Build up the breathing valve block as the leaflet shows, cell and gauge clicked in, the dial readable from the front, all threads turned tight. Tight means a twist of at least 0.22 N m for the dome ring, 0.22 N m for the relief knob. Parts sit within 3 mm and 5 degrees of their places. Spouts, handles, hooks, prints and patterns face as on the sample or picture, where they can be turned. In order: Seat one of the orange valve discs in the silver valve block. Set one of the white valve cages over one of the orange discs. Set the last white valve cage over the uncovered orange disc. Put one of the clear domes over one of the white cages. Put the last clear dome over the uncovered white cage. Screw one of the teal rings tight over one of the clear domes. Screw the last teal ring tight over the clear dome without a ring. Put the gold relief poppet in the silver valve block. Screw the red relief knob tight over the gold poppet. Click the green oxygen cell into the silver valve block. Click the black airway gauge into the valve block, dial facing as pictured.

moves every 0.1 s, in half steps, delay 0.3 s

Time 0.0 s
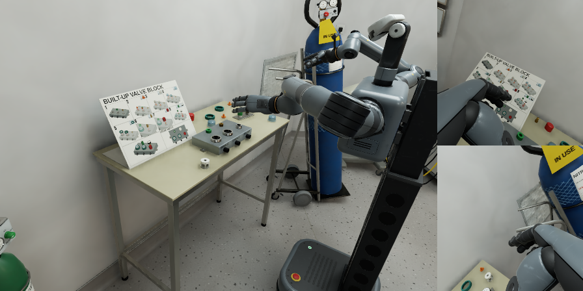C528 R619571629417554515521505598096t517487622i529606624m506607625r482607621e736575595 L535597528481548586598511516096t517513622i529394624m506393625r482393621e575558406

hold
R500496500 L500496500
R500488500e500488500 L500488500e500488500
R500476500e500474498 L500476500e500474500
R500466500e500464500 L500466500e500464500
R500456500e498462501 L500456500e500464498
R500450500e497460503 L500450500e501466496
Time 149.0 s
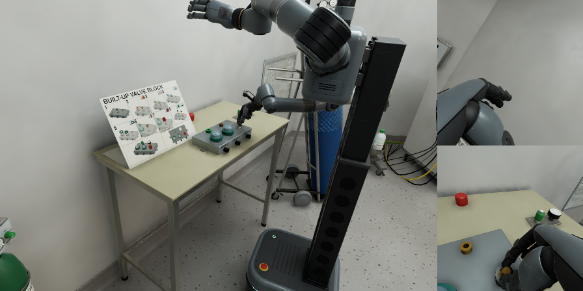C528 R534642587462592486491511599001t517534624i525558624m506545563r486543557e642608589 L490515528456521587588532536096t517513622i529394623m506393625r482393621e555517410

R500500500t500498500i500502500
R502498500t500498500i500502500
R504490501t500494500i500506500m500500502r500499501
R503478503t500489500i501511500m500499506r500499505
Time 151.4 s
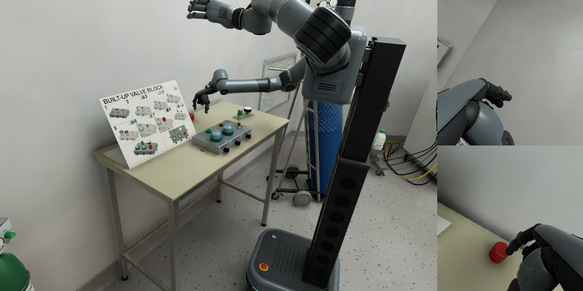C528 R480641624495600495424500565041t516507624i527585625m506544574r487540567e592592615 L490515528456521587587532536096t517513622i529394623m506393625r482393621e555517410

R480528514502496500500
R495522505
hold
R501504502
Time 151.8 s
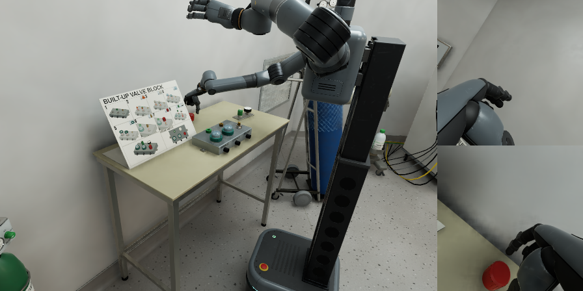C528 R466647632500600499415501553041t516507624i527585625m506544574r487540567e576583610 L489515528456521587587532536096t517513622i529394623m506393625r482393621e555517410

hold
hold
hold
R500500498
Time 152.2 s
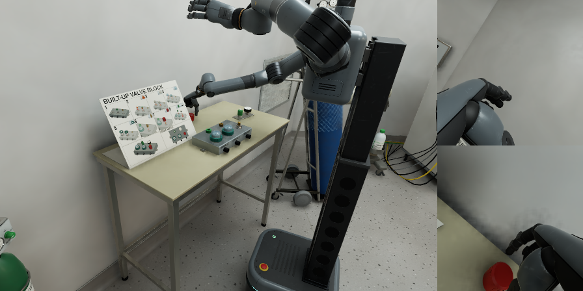C528 R466649632500600500415500553041t516507624i527585625m506544574r487540567e575583609 L490515528456521587587532536096t517513622i529394623m506393625r482393621e555517410

R500500498
R500500498
hold
hold
R500510500t500505500i499495500
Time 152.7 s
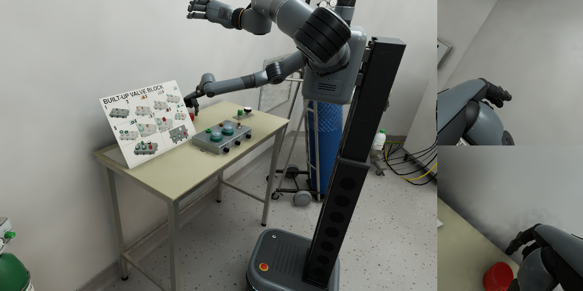C528 R466650632500600500415500553041t516507624i527585625m506544574r487540567e575583609 L490515528456521587588532536096t517513622i529394623m506393625r482393621e555517410

R500520500
R499522498i499495500
R499516498t500503500i499495500
R500508500i499495500
Ri499495500
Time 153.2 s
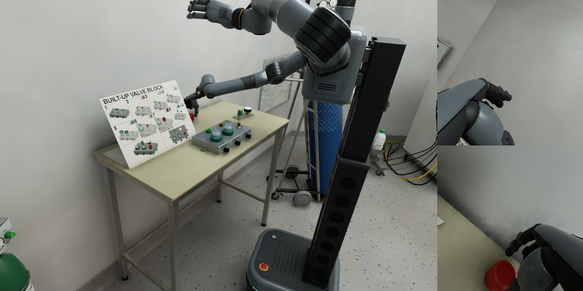C528 R466652632500600500415500553036t516510624i527582625m506544574r487540567e575583608 L490515528456521587588532536096t517513622i529394623m506393625r482393621e555517410

R500500500t500503500i499495500
Rt500504500i499495500
R500500500t500504500i499495500
Rt500504500i499495500
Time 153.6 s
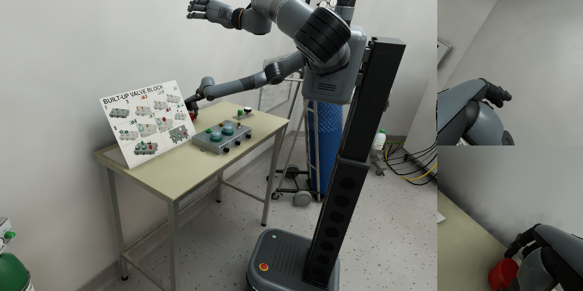C528 R466654632500600500415500553030t517513624i526575625m506544574r487540567e574583607 L490515528456521587588532536096t517513622i529394623m506393625r482393621e555517410

Rt500505500i500498500
Rt501504499i500497499
Rt501508499i499493498m500500497r500500497
Rt501511498i499488497
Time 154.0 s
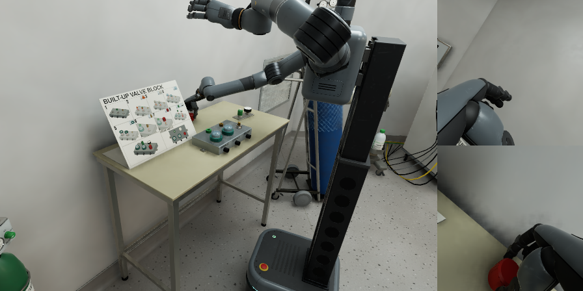C528 R466654632500600500415500553025t516516624i526571625m506544574r487540567e574583607 L490515528456521587588532536096t517513622i529394623m506393625r482393621e555517410

Rm500500497r500500497
Rt502512498i499488497m500500497r500500497
Rt502513498i499487497m500500497r500500497
R500498502m500500497r500500497
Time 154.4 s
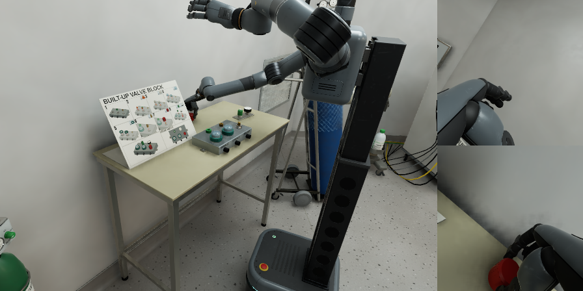C528 R466654632500600500415500553022t516518623i526570625m506544572r487540564e574583607 L490515528456521587588532536096t517513622i529394623m506393625r482393621e555517410

Rm500500497r500500497
hold
Rt503510499i499490498m500500497r500501497
Rt503506500i500494499m500500497
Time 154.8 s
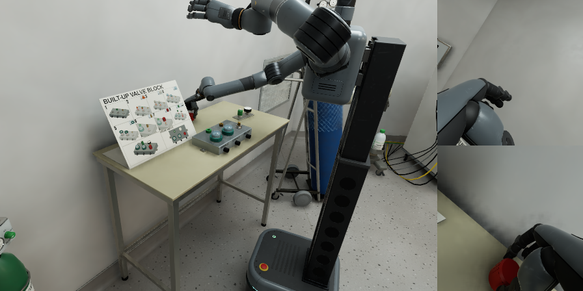C528 R466654632500600500415500553022t515518623i526569625m506544568r487540561e574583607 L490515528456521587588532536096t517513622i529394623m506393625r482393621e555517410

R502494500m500501498r500501499
R502480500m500501500r500501500
R510466494t501506499
R525452481500502498500r500501501e542514537
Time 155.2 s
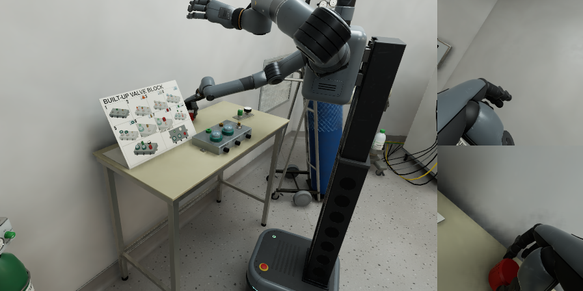C528 R466654632500600500415500553022t516518624i526570625m506544565r487541558e574583607 L490515528456521587588532536096t517513622i529394623m506393625r482393621e555517410

R547450468500504498500t500507499
R567452454500506500500t501509499i499492498
R581460446500508500500t501510499i499491498m500500499r500500499
R584468440500508500500t502511498i499489497
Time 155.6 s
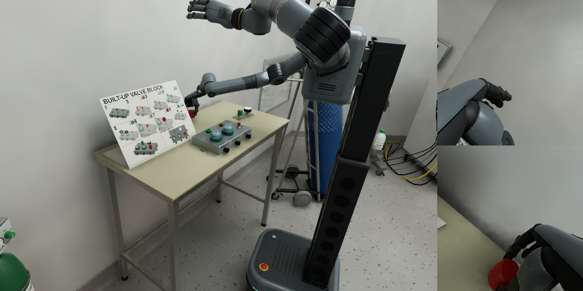C528 R470646629500600500416500554023t517517624i526570625m506545565r487542558e583586614 L489515528456521587588532536096t517513622i529394623m506393625r482393621e555517410

R584472440500508500500t502512498i499488497r500500498
R585476438500508498500t502514498i499487497m500500499e567524502
R587480439500508498500e562520499
R587480439500508498500e559522494
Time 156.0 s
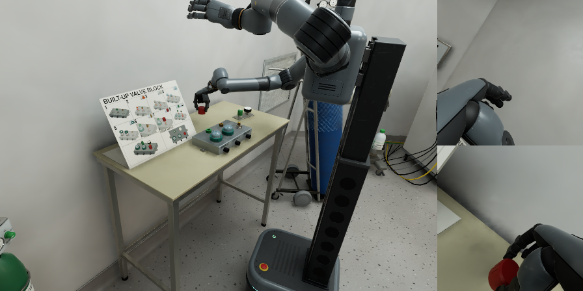C528 R485638619499600501419499558023t516518624i526569625m506545565r487542558e596593617 L490515528456521587588532536096t517513622i529394623m506393625r482393621e555517410

R587480439500508498500e556520489
R587480439500508498500
R585484438500508498500
R583490440500506498500
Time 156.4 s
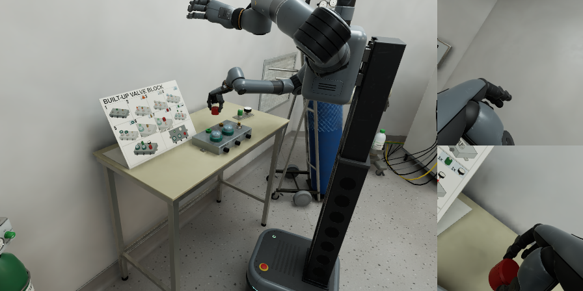C528 R506632605499600501423498564022t516519623i526569625m506545564r486542556e614599616 L490515528456521587588532536096t517513622i529394623m506393625r482393621e555517410

R574498448500506498500
R559510459e540506489
R540518471e530502495
R523520483t503511498i499489497r500501500e519500496
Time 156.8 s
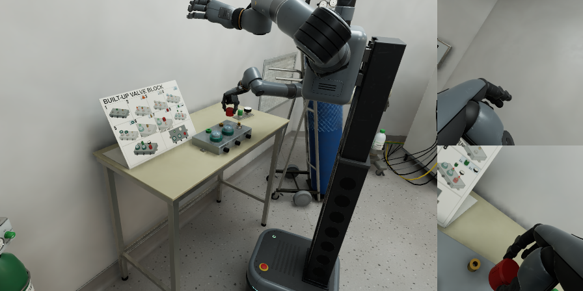C528 R522629594499600502426498567022t516519623i526569625m506545564r486542556e623602613 L490515528456521587588532536096t517513622i529394623m506393625r482393621e555517410

R510514492t503506499i499492498
R502508499t503505499i500494498m500500501r500500501
R500502500
Rm500500502
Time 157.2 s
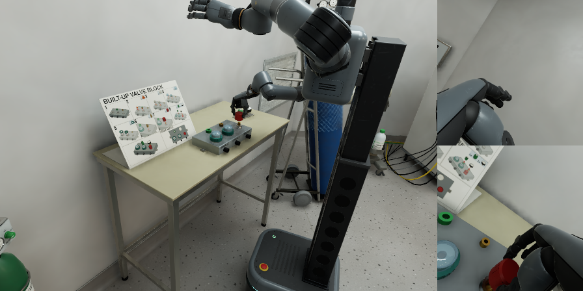C528 R532632587499600502427498568022t516518623i526569625m506545564r486543556e630602611 L490515528456521587587532536096t517513622i529394623m506393625r482393621e555517410

Rt501507499r500499501
R500504500
R500510502
R500518502498500500500
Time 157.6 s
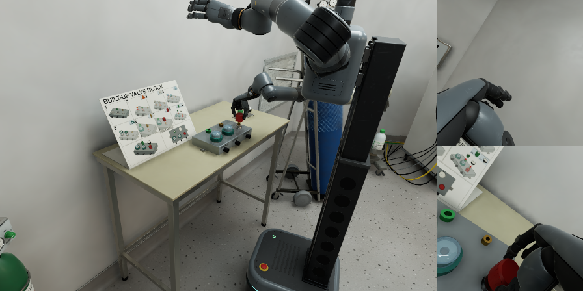C528 R533633587500600502427498568023t517517623i526569624m506545565r486543557e630602611 L490515528456521587588532536096t517513622i529394623m506393625r482393621e555517410

R500524502
R500524500
R502522500
R500518500
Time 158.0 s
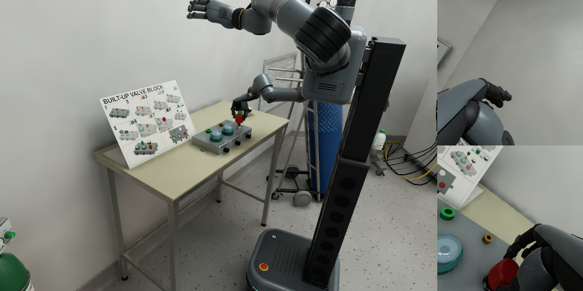C528 R532636587500600501427499568023t517517623i526569624m506545566r487542558e631603610 L490515528456521587588532536096t517513622i529394623m506393625r482393621e555517410

R500514500
R500508498500508500500
R502502499500520500500
R502500500500530500500
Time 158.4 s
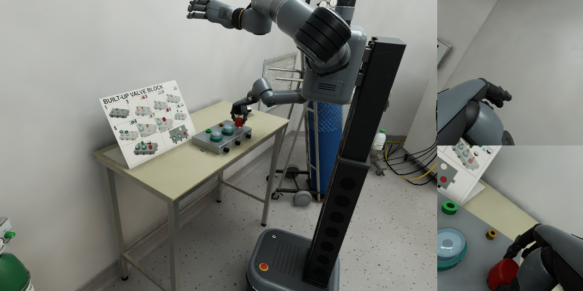C528 R532640588500600501427499568023t517517623i526570624m506545566r487542558e632603610 L490515528456521587588532536096t517513622i529394623m506393625r482393621e555517410

R502500500500534500500e478516470
R502500500502528500500
R500500500502514499500
hold
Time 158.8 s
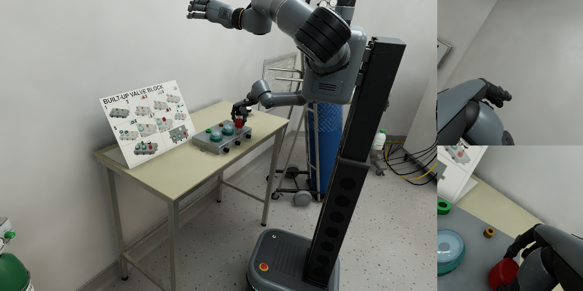C528 R533641587500600501439499580023t517518623i526570624m506545566r487542558e629606604 L490515528456521587588532536096t517513622i529394623m506393625r482393621e555517410

R502500500
hold
Rt500503500i500497500
R500498500t499500500i500499500
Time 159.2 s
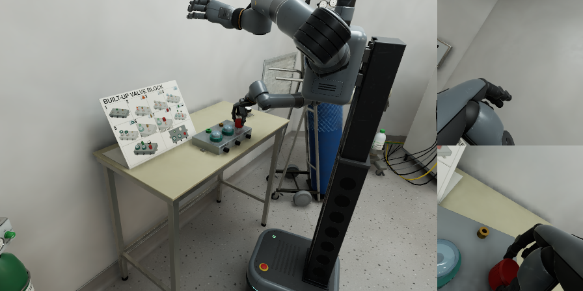C528 R533641587501600502447499585023t517518623i526570624m506545566r487542558e628607603 L490515528456521587588532536096t517513622i529394623m506393625r482393621e555517410

R502498499t500499500i500501500
R504502499t500498500i500501500
R508502494t500498500i500502500
R515502487t500497500i500502500
R520504484t500492500i501509500m500499503r500499503
R520504484498500500500t500491500i501511499m500500505r500499505
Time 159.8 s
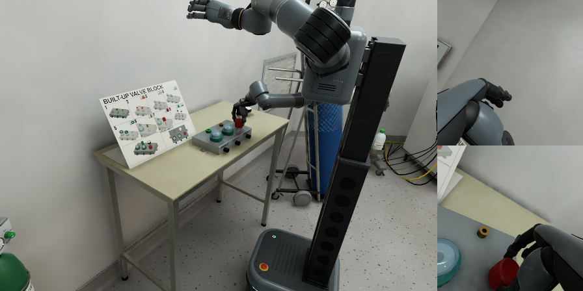C528 R533641587501600502447499585025t516517623i526572625m506545566r487542558e628607603 L489515528456521587588532536096t517513622i529394623m506393625r482393621e555517410

R526504488t501494500i501508499m500500506r500499506
R536504496m500500506r500499505
R542502498i500497500r500500504
R538502489i499493501
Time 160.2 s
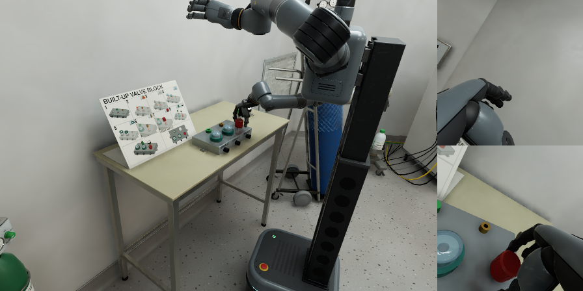C528 R536641584500600502447499585042t516509623i527589624m506544569r487541562e631607602 L489515528456521587588532536096t517513622i529394623m506393625r482393621e555517410

R527502474i499490501m500500501e515498497
R515502463i499488502
R497500454i499485502
R477500449i499485501 L496502493
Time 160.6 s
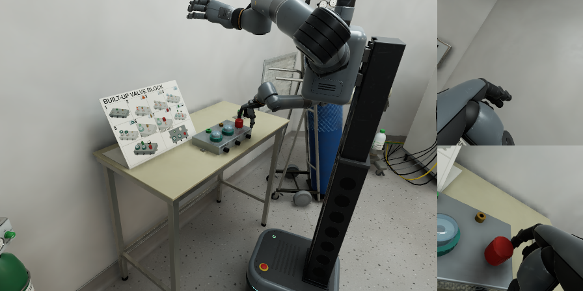C528 R543641584500600502448499585046t517507623i528595623m506544574r487540566e637606602 L490515528456521587588532536096t517513622i529394623m506393625r482393621e554517410

R457504457i499491500
R450506478 L487504493
R453506499i500504500
R465502518i501506500 L500500508
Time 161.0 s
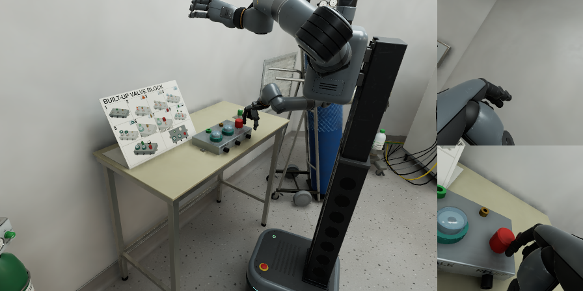C528 R546641577500600502449498586038t517507623i526579625m506544574r487541566e636607598 L491514529456521587587533536096t517513622i529394623m506393625r482393621e554517410

R480500530i501507500 L506498510
R492498535i501508500 L507498506
R505498538i501508500e511492523
R521498540i501506500e526490527
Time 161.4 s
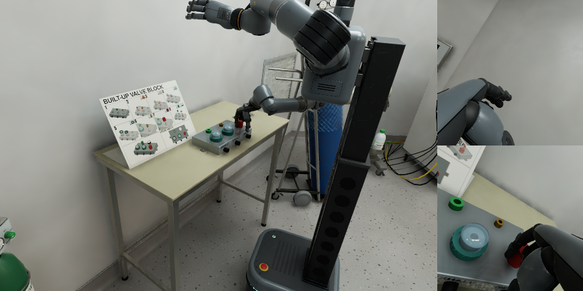C528 R535642576501600501447500585037t517508623i526578625m506544574r487541566e627608597 L489515527456521587588532536096t517513622i529394623m506393625r482393621e555517410

R535500533e537490519
R545500519e540492512
R545498501i499494501e538494505
R537498482i499492501e529496499 L503498495
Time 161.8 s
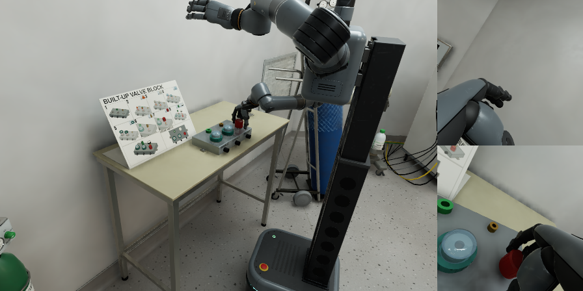C528 R536642583501600501446500584044t517507623i528592625m506544574r487541566e632607601 L489515527456521587588532536096t517513622i529394623m506393625r482393621e554517410

R524500469i499490501
R510500459i499488500
R493500453i499487500 L497500495
R475500451i499488500
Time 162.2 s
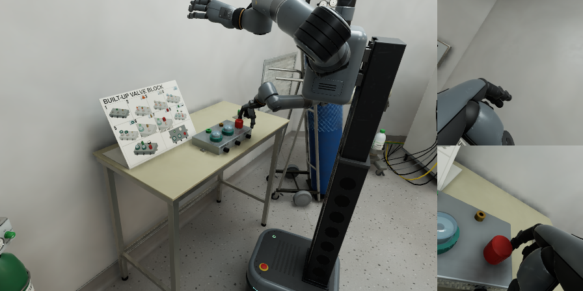C528 R544642584501600501448499585045t517507623i528593625m506544574r487541566e637606602 L490515529456521587588532536096t517513622i529394623m506393625r482393621e554517411

R457502459 L492502490
R453504480i500501500
R459504500i501504500
R469502519i501506500 L502500511
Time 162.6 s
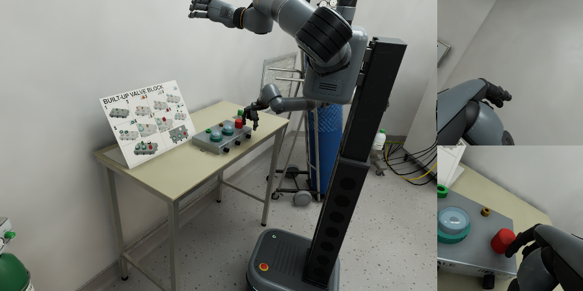C528 R544641576500600502449499586037t517507623i526577625m506544574r487541566e633608596 L491514528456521587587532536096t517513622i529394623m506393625r482393621e555517410

R480500530i501507500
R493498535i501507500e499494520 L505498505
R496496540i501508500e506492526
R494496550
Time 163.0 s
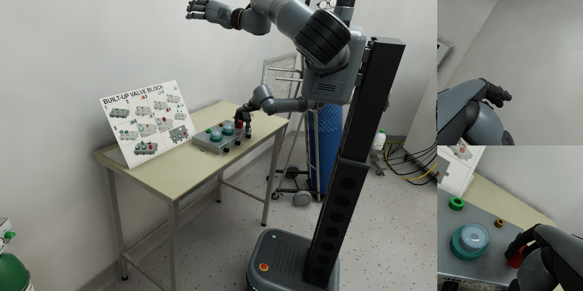C528 R535642575501600502447499585038t517508623i526579625m506544574r487541566e628609596 L489515527456521587588532536096t517513622i529394623m506393625r482393621e555517410

R495494544
R499494529i500499500
R499496512 L500500498
hold
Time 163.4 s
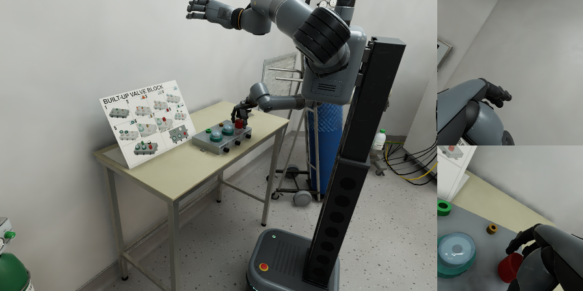C528 R533641585501600501447500585042t517507623i527587625m506544574r487541566e628607601 L489515528456521587587532536096t517513622i529394623m506393625r482393621e554517411

R498500500i500499500
R500500500 L500500498
hold
hold
